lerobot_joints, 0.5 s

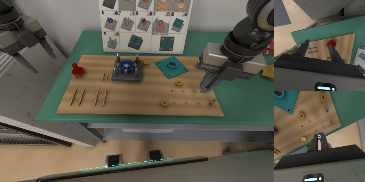R joints 105 71 -96 138 -81 92 -89, 293 -241 113, 0 0 -100, -42 -91 0, 10. L joints 103 58 -97 103 98 -93 103, 437 276 128, 0 1 -100, 85 -53 0, 67. Torso joints 379. Base. Head -6 56. Camera 110 -8 389, 56 -6 -83, -11 -99 0
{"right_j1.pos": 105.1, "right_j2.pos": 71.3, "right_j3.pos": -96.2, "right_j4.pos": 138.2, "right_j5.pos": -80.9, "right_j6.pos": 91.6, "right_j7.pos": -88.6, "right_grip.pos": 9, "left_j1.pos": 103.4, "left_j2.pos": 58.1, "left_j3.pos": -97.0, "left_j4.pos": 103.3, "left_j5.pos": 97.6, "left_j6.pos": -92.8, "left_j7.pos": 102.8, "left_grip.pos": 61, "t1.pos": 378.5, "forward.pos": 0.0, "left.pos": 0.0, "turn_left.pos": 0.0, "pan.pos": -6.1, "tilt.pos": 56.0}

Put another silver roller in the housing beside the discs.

{"right_j1.pos": 103.0, "right_j2.pos": 44.0, "right_j3.pos": -94.0, "right_j4.pos": 121.4, "right_j5.pos": -79.5, "right_j6.pos": 89.3, "right_j7.pos": -78.3, "right_grip.pos": 0, "left_j1.pos": 103.3, "left_j2.pos": 58.1, "left_j3.pos": -97.1, "left_j4.pos": 103.3, "left_j5.pos": 97.5, "left_j6.pos": -92.7, "left_j7.pos": 102.8, "left_grip.pos": 61, "t1.pos": 379.4, "forward.pos": 0.0, "left.pos": 0.0, "turn_left.pos": 0.0, "pan.pos": -6.1, "tilt.pos": 56.0}
